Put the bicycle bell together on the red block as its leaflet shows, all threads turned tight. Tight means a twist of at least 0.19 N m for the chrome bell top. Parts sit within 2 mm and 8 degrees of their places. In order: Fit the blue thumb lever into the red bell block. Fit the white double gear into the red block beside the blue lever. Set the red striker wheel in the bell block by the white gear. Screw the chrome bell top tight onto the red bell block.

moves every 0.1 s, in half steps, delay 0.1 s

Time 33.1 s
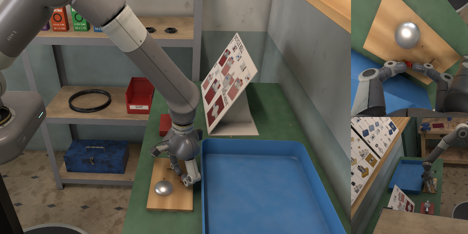C533 R506669431500600500449500586012t500481658i530625657m500517660r470625657e440527425

Rt500504500m500495500
Rt500505500
Rm500495500
Rt500504500m500494500
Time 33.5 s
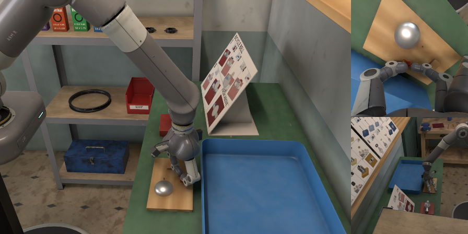C533 R506669431500600500449500586005t500485658i530625657m500513660r470625657e440527425

Rt500499500m500495500
Rt500501499i500498501m500497498r500498502
Rt500502497i500493506m500495496r500493506
R500498500i500493506m500496496r500493506
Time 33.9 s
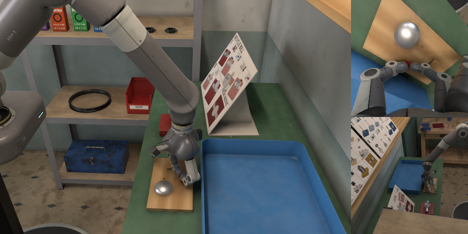C533 R506669432500600500449500586003t500484658i530623658m500511661r470624657e440527425

R500494500t500505498i500492506m500494497r500492506
R500488500i500492506r500492506
R500484500i500492506r500492506
R500480500t500504498i500492505r500492505
